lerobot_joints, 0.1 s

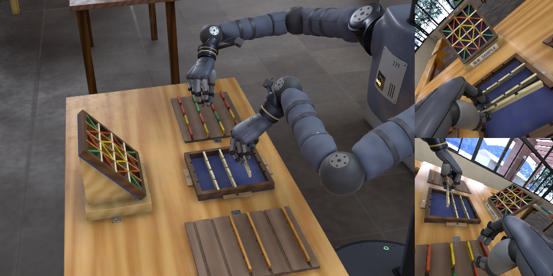R joints 51 68 -52 86 124 -60 -51, 540 -319 96, 0 34 -94, 57 77 28, 23, tips 15 28 124, 24 66 125, 6 67 125, -10 40 66, -22 39 59. L joints 70 17 -79 110 34 -99 84, 504 -19 76, 3 0 -100, -100 -2 -3, 2, tips 14 -38 125, 24 -54 126, 6 -56 126, -10 -42 57, -21 -41 52. Torso joints 623. Base. Camera 832 1222 929, -16 -84 -53, -98 20 -3
{"right_j1.pos": 51.5, "right_j2.pos": 68.0, "right_j3.pos": -51.6, "right_j4.pos": 85.9, "right_j5.pos": 123.6, "right_j6.pos": -60.4, "right_j7.pos": -50.6, "right_grip.pos": 24, "right_thumb_x.pos": 14.8, "right_thumb_y.pos": 27.9, "right_thumb_z.pos": 124.2, "right_index_x.pos": 23.6, "right_index_y.pos": 65.9, "right_index_z.pos": 124.9, "right_middle_x.pos": 5.9, "right_middle_y.pos": 66.7, "right_middle_z.pos": 125.1, "right_ring_x.pos": -10.1, "right_ring_y.pos": 40.5, "right_ring_z.pos": 66.2, "right_little_x.pos": -21.6, "right_little_y.pos": 39.4, "right_little_z.pos": 59.5, "left_j1.pos": 69.7, "left_j2.pos": 16.6, "left_j3.pos": -79.4, "left_j4.pos": 110.0, "left_j5.pos": 33.5, "left_j6.pos": -99.1, "left_j7.pos": 84.4, "left_grip.pos": 2, "left_thumb_x.pos": 14.3, "left_thumb_y.pos": -38.2, "left_thumb_z.pos": 124.9, "left_index_x.pos": 24.0, "left_index_y.pos": -54.1, "left_index_z.pos": 126.3, "left_middle_x.pos": 6.0, "left_middle_y.pos": -55.6, "left_middle_z.pos": 125.5, "left_ring_x.pos": -9.9, "left_ring_y.pos": -42.5, "left_ring_z.pos": 57.3, "left_little_x.pos": -21.3, "left_little_y.pos": -40.9, "left_little_z.pos": 52.3, "t1.pos": 623.2, "forward.pos": 0.0, "left.pos": 0.0, "turn_left.pos": 0.0}

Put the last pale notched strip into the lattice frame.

{"right_j1.pos": 51.5, "right_j2.pos": 68.0, "right_j3.pos": -51.6, "right_j4.pos": 85.9, "right_j5.pos": 123.5, "right_j6.pos": -60.4, "right_j7.pos": -50.5, "right_grip.pos": 25, "right_thumb_x.pos": 14.7, "right_thumb_y.pos": 27.6, "right_thumb_z.pos": 124.3, "right_index_x.pos": 23.6, "right_index_y.pos": 66.1, "right_index_z.pos": 124.9, "right_middle_x.pos": 5.9, "right_middle_y.pos": 66.8, "right_middle_z.pos": 125.2, "right_ring_x.pos": -10.1, "right_ring_y.pos": 40.5, "right_ring_z.pos": 66.3, "right_little_x.pos": -21.3, "right_little_y.pos": 39.5, "right_little_z.pos": 59.6, "left_j1.pos": 67.9, "left_j2.pos": 14.0, "left_j3.pos": -81.4, "left_j4.pos": 109.3, "left_j5.pos": 30.5, "left_j6.pos": -99.5, "left_j7.pos": 86.7, "left_grip.pos": 0, "left_thumb_x.pos": 15.5, "left_thumb_y.pos": -48.6, "left_thumb_z.pos": 121.6, "left_index_x.pos": 23.2, "left_index_y.pos": -48.8, "left_index_z.pos": 124.6, "left_middle_x.pos": 6.5, "left_middle_y.pos": -52.1, "left_middle_z.pos": 124.3, "left_ring_x.pos": -10.0, "left_ring_y.pos": -42.7, "left_ring_z.pos": 57.1, "left_little_x.pos": -20.5, "left_little_y.pos": -40.1, "left_little_z.pos": 53.1, "t1.pos": 623.2, "forward.pos": 0.0, "left.pos": 0.0, "turn_left.pos": 0.0}
